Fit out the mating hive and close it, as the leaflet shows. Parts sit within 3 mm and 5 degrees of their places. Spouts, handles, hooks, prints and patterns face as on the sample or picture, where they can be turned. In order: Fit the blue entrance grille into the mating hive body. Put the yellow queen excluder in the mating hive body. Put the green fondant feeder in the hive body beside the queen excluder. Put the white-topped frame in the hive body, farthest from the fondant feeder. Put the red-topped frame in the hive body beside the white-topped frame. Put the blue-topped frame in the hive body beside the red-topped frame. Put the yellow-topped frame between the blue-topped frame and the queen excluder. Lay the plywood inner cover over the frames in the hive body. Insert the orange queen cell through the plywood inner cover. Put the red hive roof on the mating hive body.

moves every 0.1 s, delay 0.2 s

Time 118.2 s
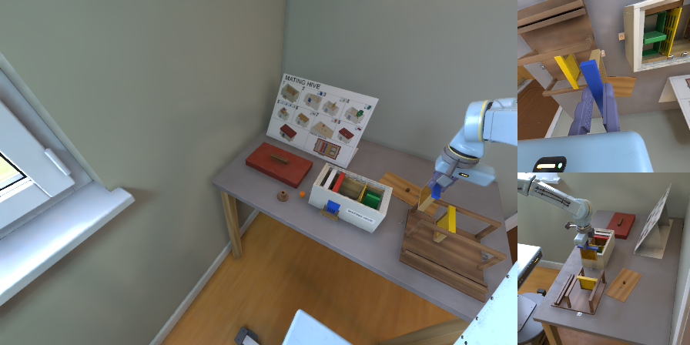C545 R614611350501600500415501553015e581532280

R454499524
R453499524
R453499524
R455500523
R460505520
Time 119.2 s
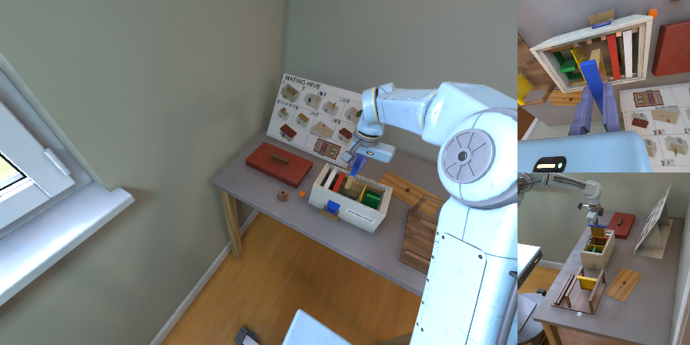C545 R571615371501600500415501553015e565538293

R501502499
hold
R500500500
hold
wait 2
R501509500501500500500e505502501
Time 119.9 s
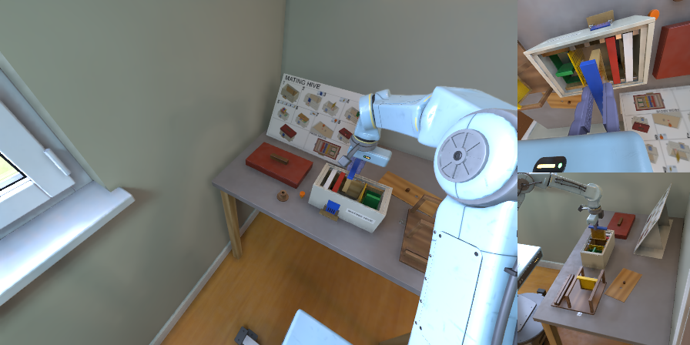C545 R571618371501600501415500553015e565538295

R501519500
R501528500
R499531500
R500530500
R500527500
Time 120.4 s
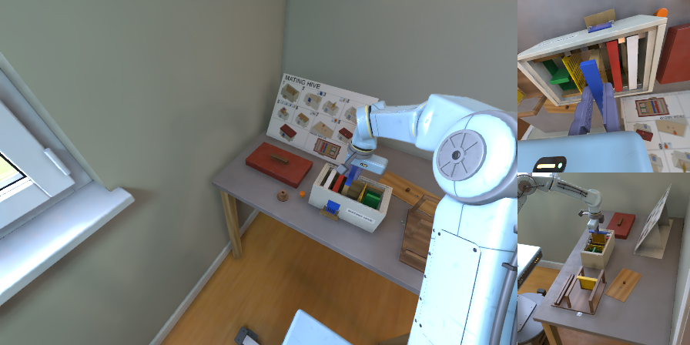C545 R571627371501600501415500553015e567540297

R500521500
R499515500
R499509500
R500506500500500500510
R500503500500500500506
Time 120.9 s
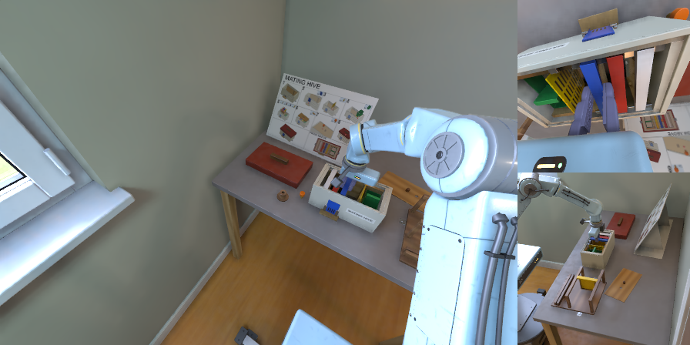C545 R571639371501600501415500553015e567544301

hold
hold
hold
R500499500
hold
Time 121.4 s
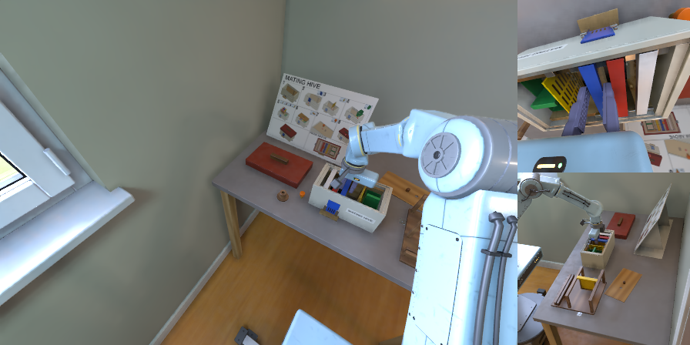C545 R571640371501600501415500553021e567545302

hold
R500490500
R501481499500500500510
R511479494
R524484488
R538490480
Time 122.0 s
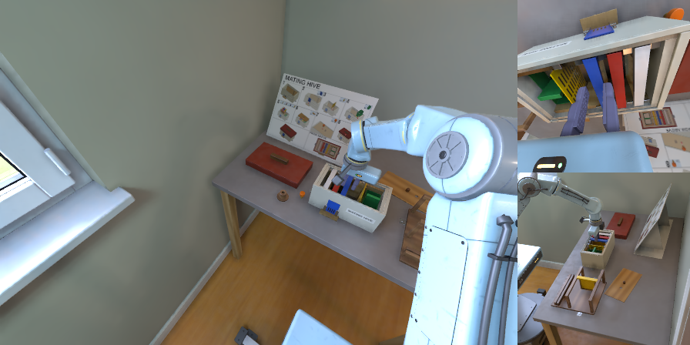C545 R571635371501600502415500553026e567543300

R545496475
R550499474
R550499474
R550499473499500500500
R549499473
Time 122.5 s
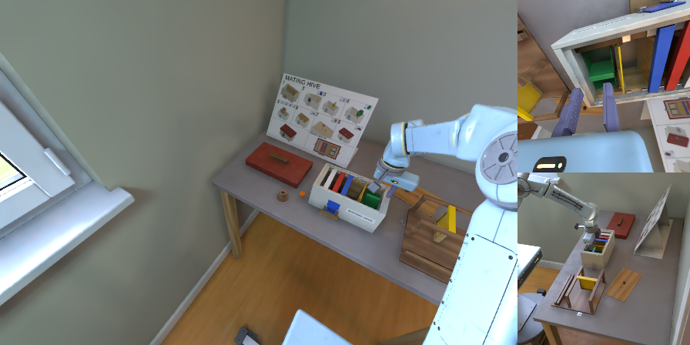C545 R594631359501600501415500553031e576538292

R549500474
R549499474
R547499476
R542499478
R533500482
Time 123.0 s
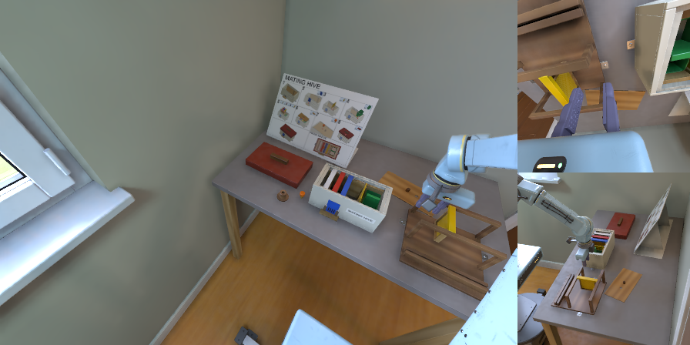C545 R621631345501600501415500553031e587537284

R523500487
R513500493
R507500497
hold
R501500499
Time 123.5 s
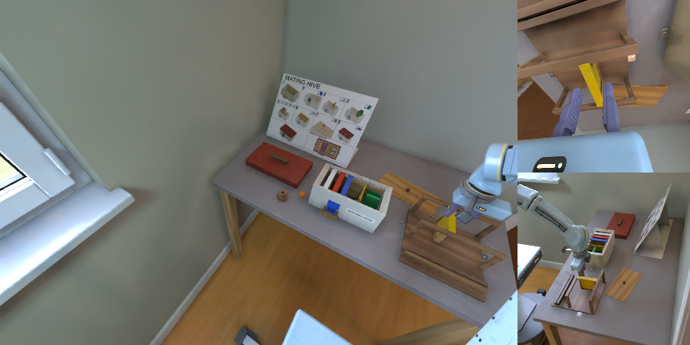C545 R635630338501600500415500553031e594537280

hold
R500500500
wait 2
R500509495500500500494
R501520491
R501530493
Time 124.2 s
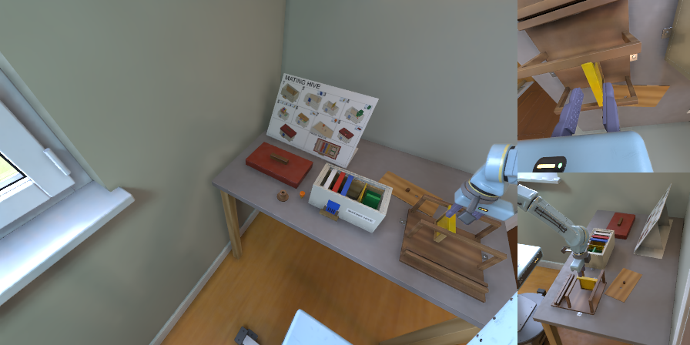C545 R635631337501600501415500553031e595538280

R501534497
R500533499
R500527499
R500520499
R501514500
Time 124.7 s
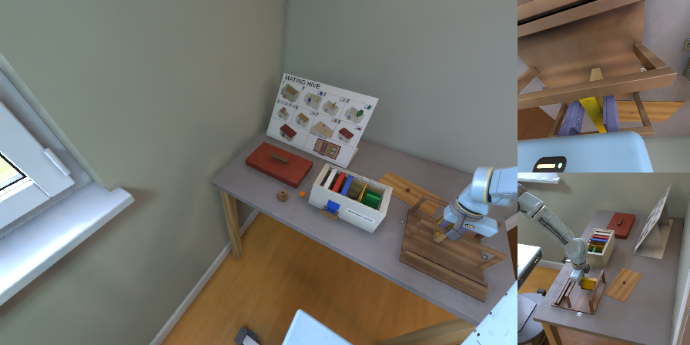C545 R636647335501600500415500553025e599542284

R501509500
R501506499
R502503498
R503501498
R502501499500500500475
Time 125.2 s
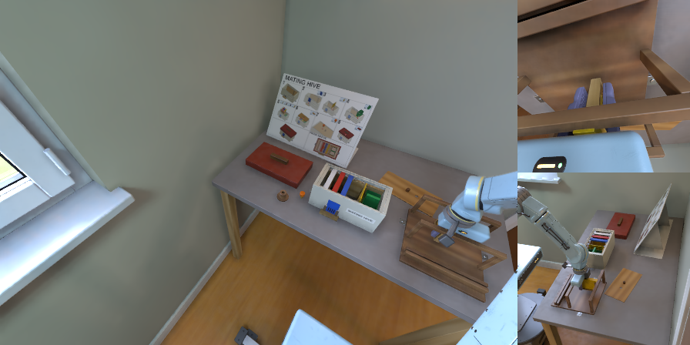C545 R636653335501600500415500553025e601545286

hold
hold
hold
hold
hold
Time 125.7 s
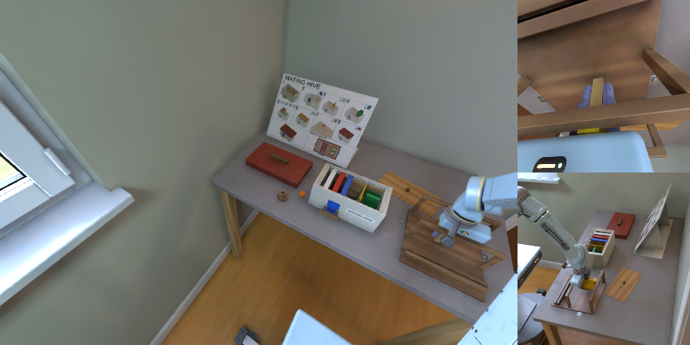C545 R637653334501600500415501553014e602545286

hold
hold
R500498500
R500494500500500499500
R500490500
R500487500
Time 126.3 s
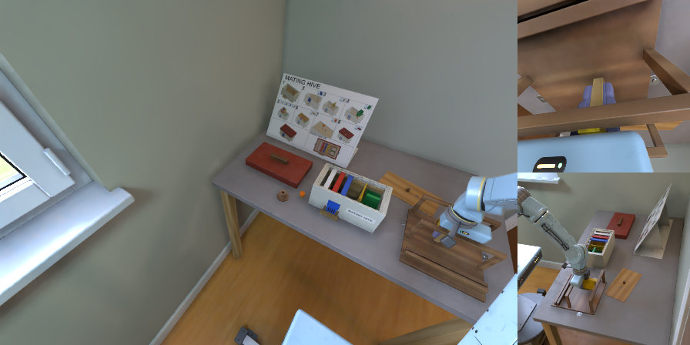C545 R637653334501600500415501553013e602545286

R500483500
R500481500
R500479500
R501477500
hold
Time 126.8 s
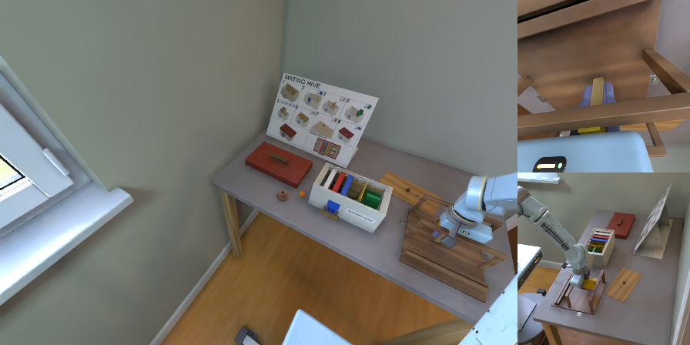C546 R636652333501600500415500553013e601545285

R501477500
hold
hold
hold
R501477500
hold
hold
hold
hold
hold
hold
hold
hold
R501477500
hold
hold
hold
hold
hold
hold
hold
R501477501
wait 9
R501477501
hold
hold
hold
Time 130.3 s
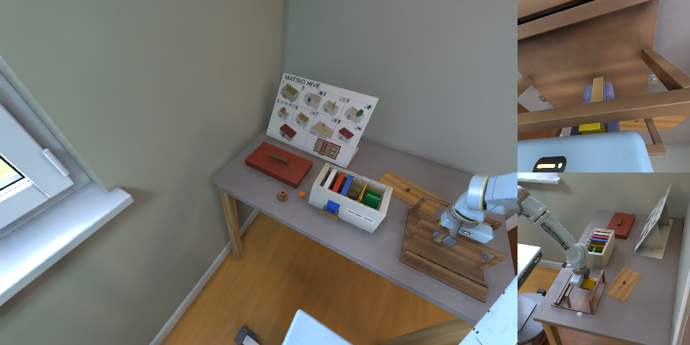C546 R636652333500600500415500553013e601545285

hold
hold
hold
hold
hold
R501477501
hold
hold
hold
hold
hold
R501477501
hold
hold
hold
hold
hold
R501477501
hold
hold
hold
hold
hold
R501477501
hold
hold
hold
hold
hold
R501477501
hold
hold
hold
hold
hold
R501477501
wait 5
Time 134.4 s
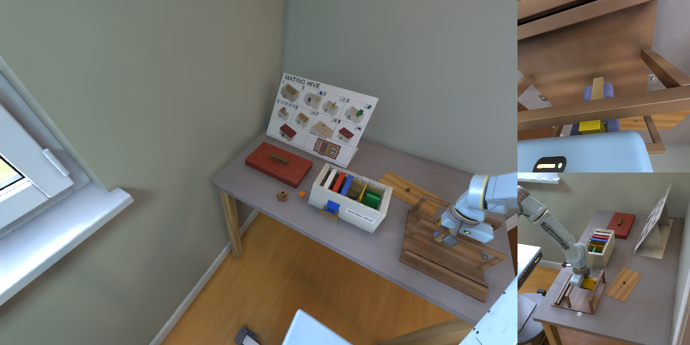C546 R636651333499600499415500553014e601544285

hold
hold
R499500499
hold
hold
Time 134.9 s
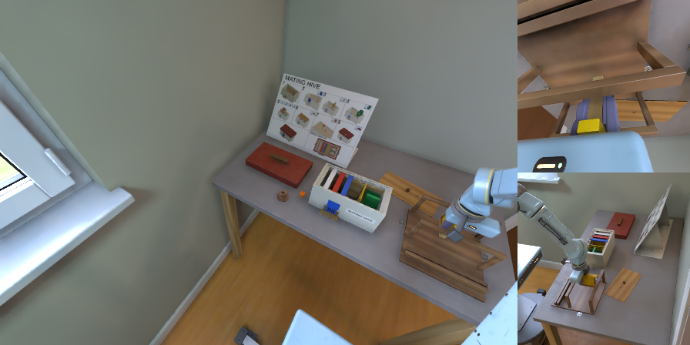C545 R637646334502600501415501553013e599542284

hold
R500505501501500500500
R501510502502500500500
R501510502502500500500
R500507501
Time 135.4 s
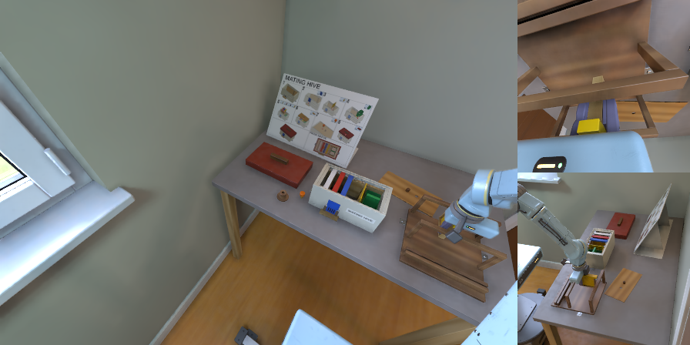C545 R637647334502600501415501553013e599542284

R500505500501500499500
R500504500
R500503499500500500500
R500502499500500500511
R501501500500500500500
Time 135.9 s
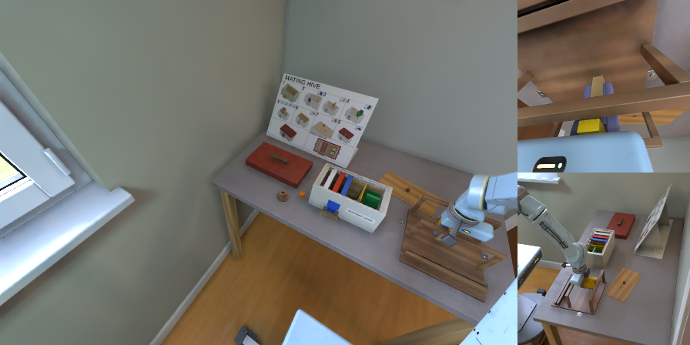C545 R637651335503600503415500553013e601544285

hold
R500501500
hold
R499500501
R498499501
R498495503
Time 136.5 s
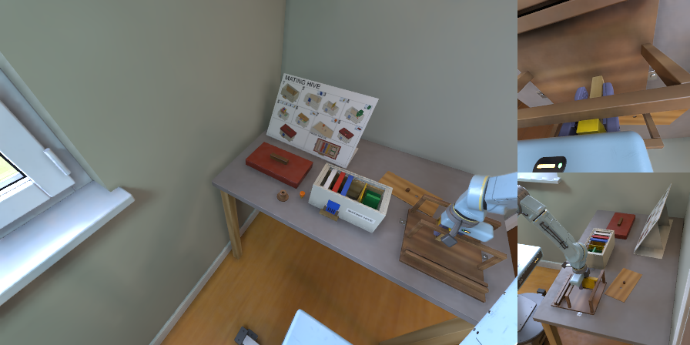C545 R637651335502600503415500553024e601544285

R499489504499500500500
R503481507499500501500
R506475511499500501500
R507477509498500501500
R505482506
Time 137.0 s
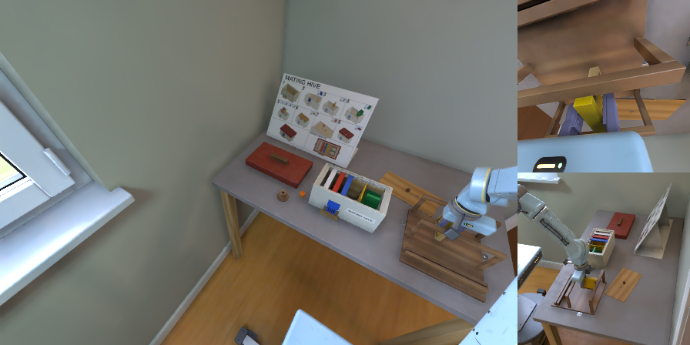C545 R637645337502600502415500553024e600543285

R503488502
R502493500
R501497500
R501499500
R500500500500500500486
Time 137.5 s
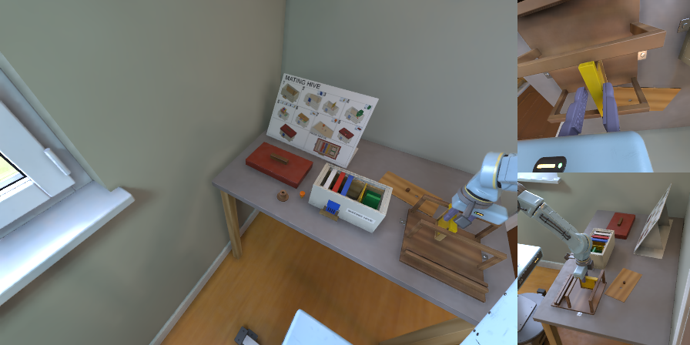C545 R639638339501600500415501553024e599542284

R500500500
hold
hold
hold
hold
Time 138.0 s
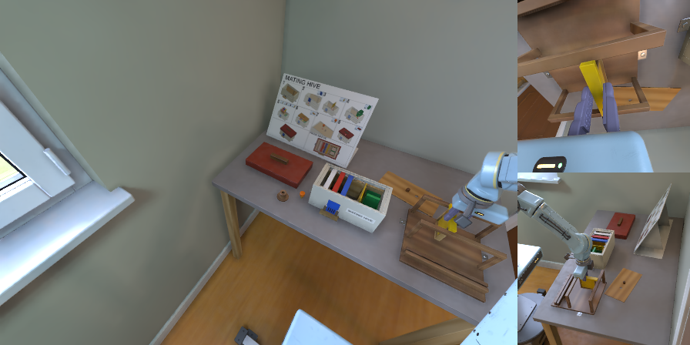C545 R639638339501600500415501553015e599542284

R500500500500500500490
hold
hold
hold
hold
hold
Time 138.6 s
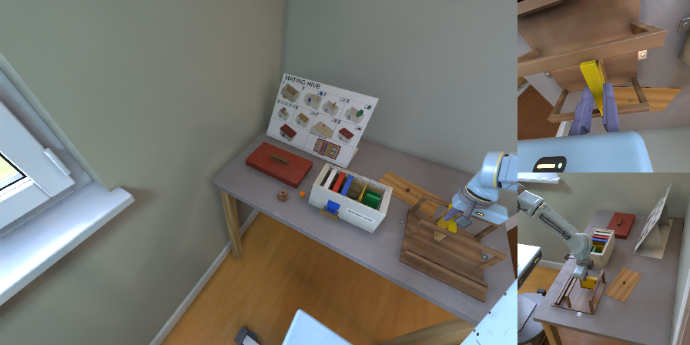C545 R639638339501600500415501553015e599542284

R500488500
R499475500
R495462502
R489456506
R477458511
R465465516
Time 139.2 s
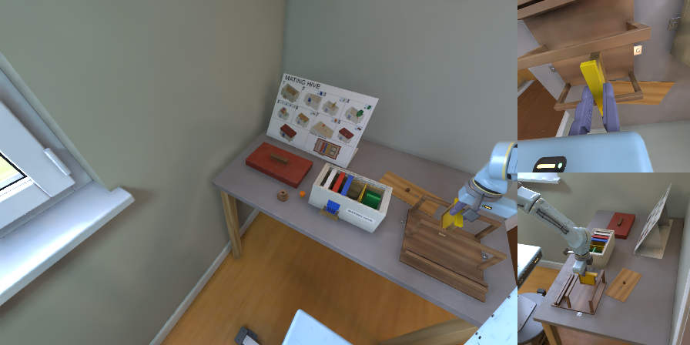C545 R638628340501600501415501553015e596539281

R457478520
R453487521
R451493522
R450493523
R450494523
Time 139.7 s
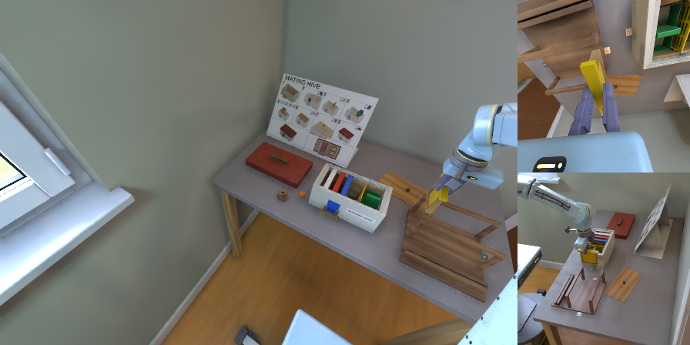C545 R619612348501600500415501553015e584533280

R450494523
R451494522
R452496522
R457505519
R466516516
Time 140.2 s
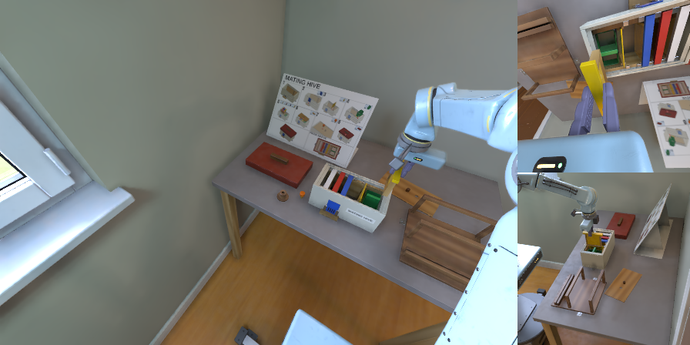C545 R592609360501600501415501553015e573533285

R482521509
R493521503
R499515500
R499508500e505501501
Re504500500
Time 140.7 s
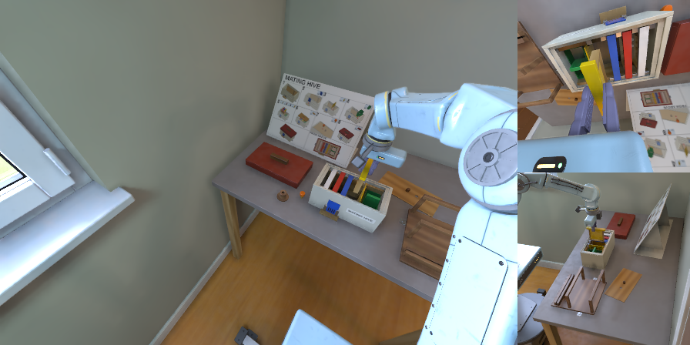C545 R577616367501600501415500553015e569536291

R501501500
hold
hold
hold
R500509500501500500500
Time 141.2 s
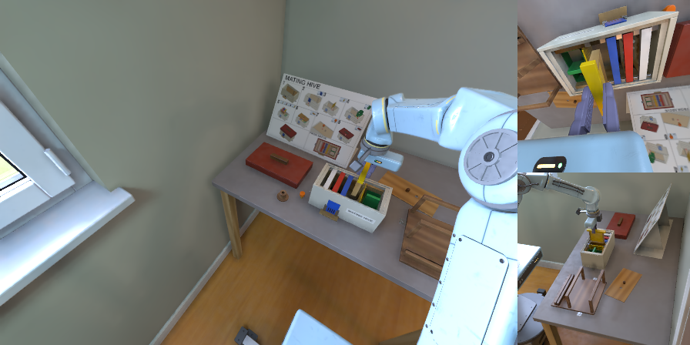C545 R577619367501600501415500553015e570537292

R500519500
R500527500
R500530500
R500530500
R500527500
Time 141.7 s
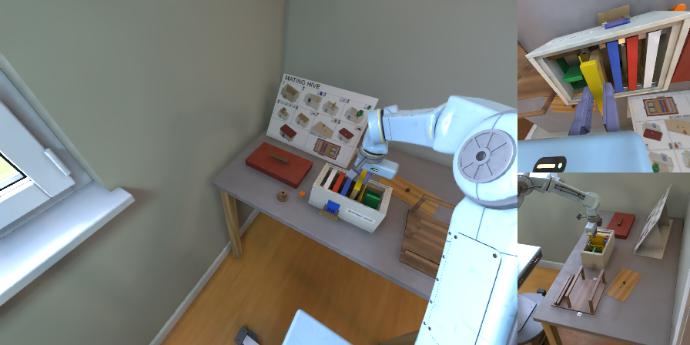C545 R577627367501600501415500553015e570538294

R500521500
R500514500
R500509500
R500506500500500500510
R500503500500500500506
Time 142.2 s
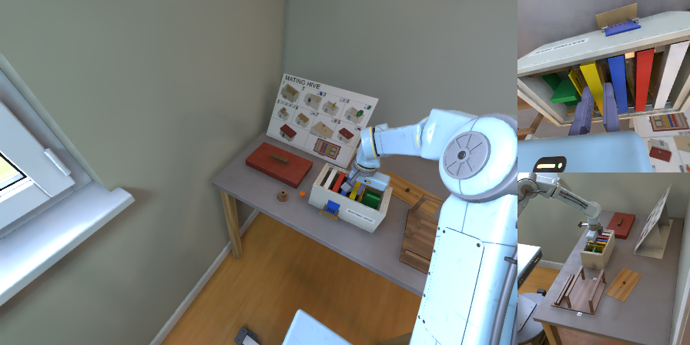C545 R577639367501600502415500553015e571543299

hold
hold
hold
hold
R499491500
R500481501500502500507
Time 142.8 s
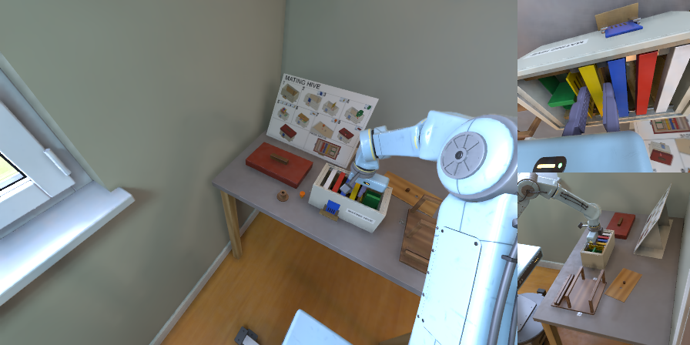C545 R577640367501600502415500553021e572543299

R508475504500505500500
R520476507500509500500
R534487511500512500500
R543499514500514500500
R550507517500514500500
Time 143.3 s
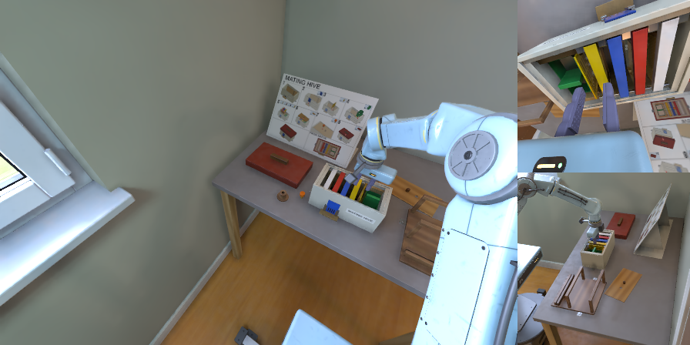C545 R581631369501600502419500559028e572541297

R551507517500513500500
R551507517500513500500
R551508517500513500500
R551507516500513500500
R551508517500514500500
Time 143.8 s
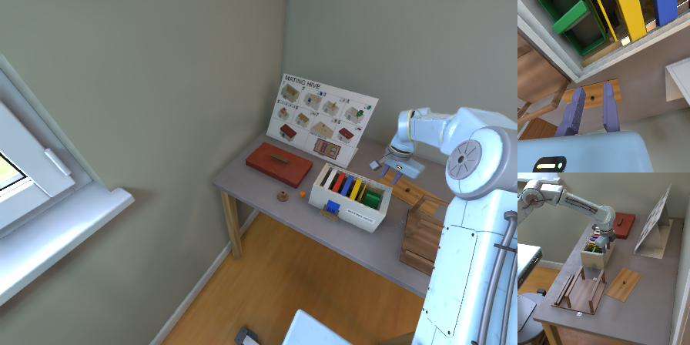C545 R607632378501600501437500578028e583552305

R548510516500515500500
R544513515500516500500
R537521512501515500500
R528532509501512500500
R516530505500508500500
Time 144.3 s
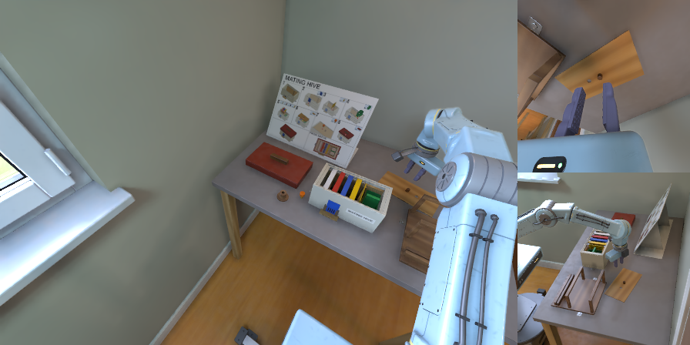C545 R633637386501600500460500592028e596573315

R508524503500506500500
R502515501501504500500
R500510500500502500500
hold
R500501500
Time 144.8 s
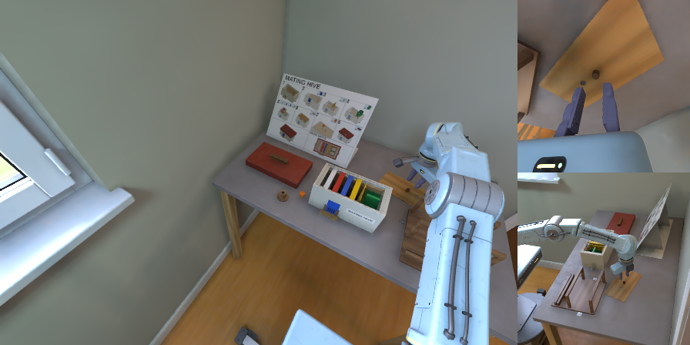C545 R641651389500600501475499597028e601588319

hold
hold
hold
R501508498500501500500
R501517497
R501518496
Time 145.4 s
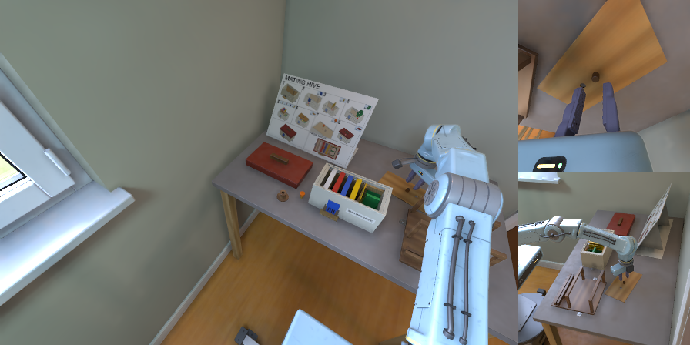C545 R641652389501600500475500597028e601588319

R500515497
R500509498
R500506499
R500503499
hold
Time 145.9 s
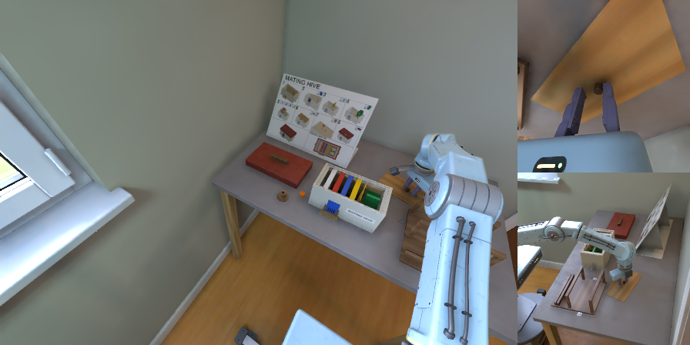C545 R642660387501600500476500597028e602589319

hold
R500499500500500500479
hold
hold
hold
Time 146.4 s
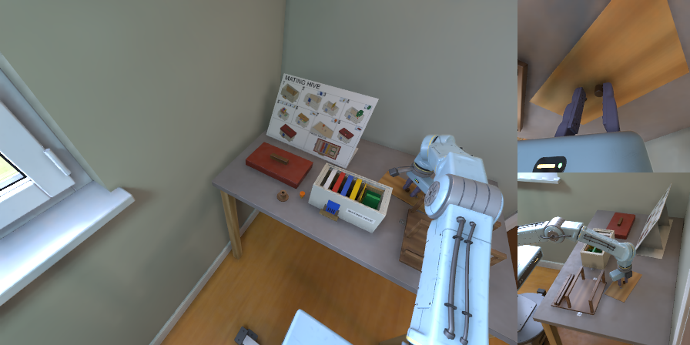C545 R642661387501600500476500597025e602589319

hold
hold
hold
hold
R500488500500494500500
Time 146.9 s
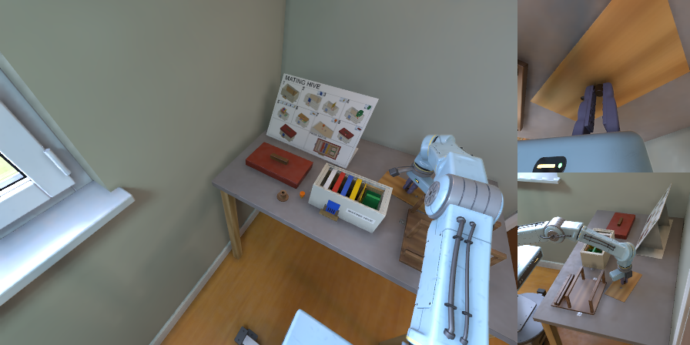C545 R642660387501600500476500597011e602589319

R500475500500487500500
R497462499501479500500
R493455499501472500500
R486454496500471500500
R481459494499472500500
